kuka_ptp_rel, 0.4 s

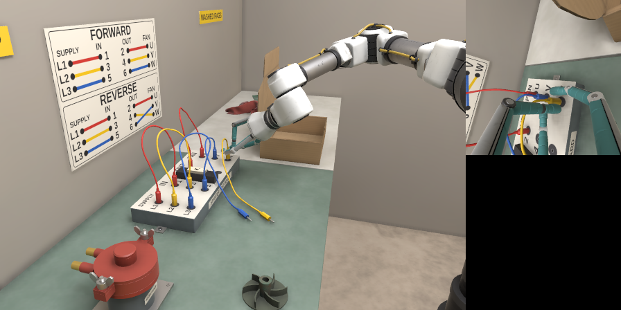R joints 105 66 -111 121 -149 74 97, 638 -369 91, 74 -34 -58, -51 29 -81, 32, tips 0 28 181, 18 10 200, -17 10 200. Torso joints 289. Base. Camera 313 638 514, 27 -88 -40, -96 -29 0

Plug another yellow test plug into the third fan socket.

PTP_REL {A1 -0.39, A2 -0.57, A3 0.43, A4 -2.38, A5 0.96, A6 -1.51, A7 -2.58}
GRIP(32.4)
